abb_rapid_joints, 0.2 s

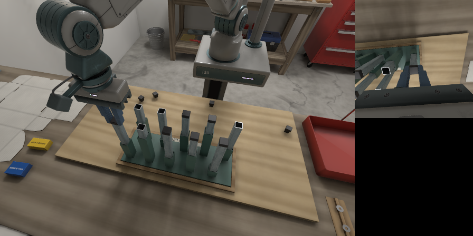R joints 26 45 4 61 -3 73 -22, 649 -255 223, 0 0 -100, 0 -100 0, 20. Torso joints 571. Base. Camera 873 -30 559, -61 -16 -77, -24 97 -1
MoveAbsJ [25.7,45.4,4.5,61.5,-3.5,73.4,-21.7], vmax, fine, tool0;
g_MoveTo 19.8;
Set_torso [570.5];
Set_base [0.0,0.0,0.0];

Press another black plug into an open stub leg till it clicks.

MoveAbsJ [25.7,45.2,4.5,61.8,-3.4,73.3,-21.6], vmax, fine, tool0;
g_MoveTo 35.8;
